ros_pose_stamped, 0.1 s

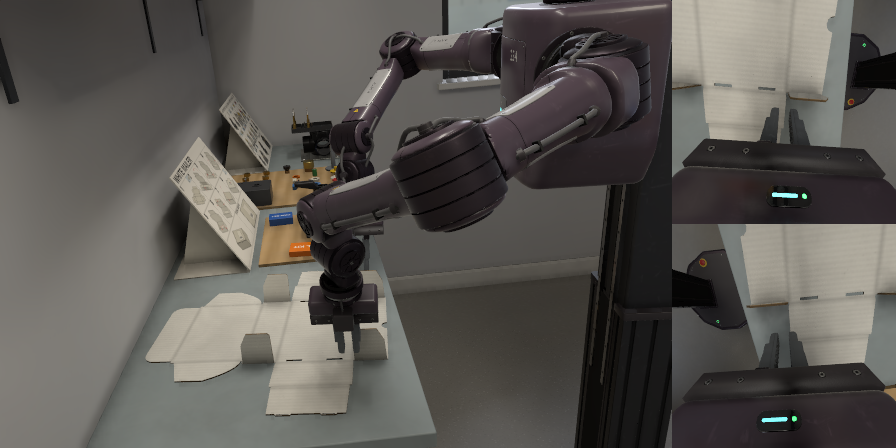R 416 -162 917, 0 20 -98, 100 0 0, 14. L 430 143 918, 0 -22 -98, -100 0 0, 14. Base. Camera 357 945 1476, 9 -92 -38, -99 -6 -8
right_pose: {position: {x: 0.4156, y: -0.1616, z: 0.9171}, orientation: {x: -0.705, y: -0.703, z: -0.071, w: 0.069}}
right_gripper: {position: 0.0140}
left_pose: {position: {x: 0.4304, y: 0.1426, z: 0.9179}, orientation: {x: 0.702, y: -0.704, z: 0.078, w: 0.078}}
left_gripper: {position: 0.0144}
base: {forward: 0.0000, left: 0.0000, turn_left: 0.000}

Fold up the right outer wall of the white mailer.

right_pose: {position: {x: 0.4363, y: -0.2030, z: 0.9155}, orientation: {x: -0.707, y: -0.705, z: -0.045, w: 0.046}}
left_pose: {position: {x: 0.4728, y: 0.1415, z: 0.9181}, orientation: {x: 0.702, y: -0.704, z: 0.073, w: 0.075}}
left_gripper: {position: 0.0224}
base: {forward: 0.0000, left: 0.0000, turn_left: 0.001}
